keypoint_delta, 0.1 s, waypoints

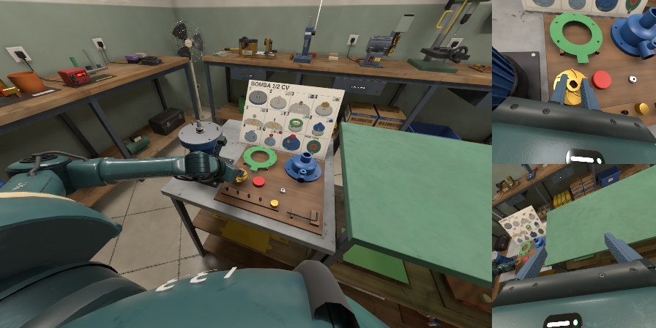R 535 15 -84, 26 50 82, 92 14 -38, 110. L -31 435 438, 46 67 58, 78 0 -62, 26. Base. Head 20 42. Camera 497, 0 68 74, 100 0 0

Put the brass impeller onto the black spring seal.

R500500500 L469406481497500495540500469 B500500500 E495499
